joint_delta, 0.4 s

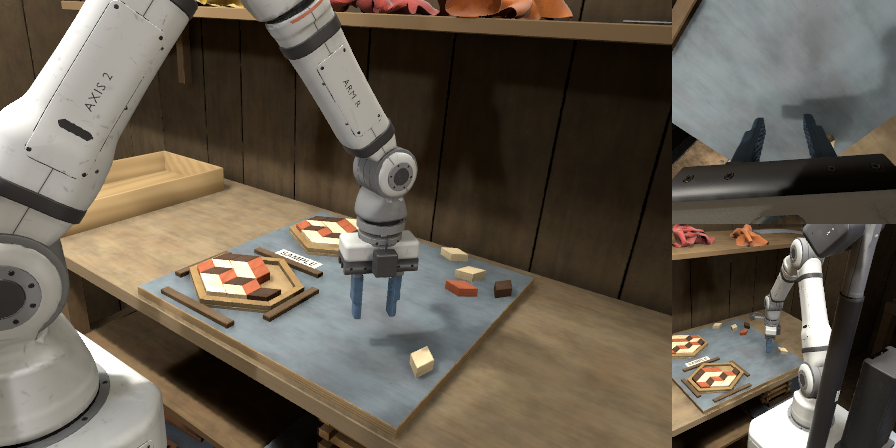R joints 23 28 117 1 35 -72, 489 -178 77, 1 0 -100, 75 -66 0, 44. Torso joints 533. Base. Camera -115 -536 495, 75 55 -37, 60 -80 4

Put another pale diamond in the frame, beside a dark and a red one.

R588537443494521452500 B500500500
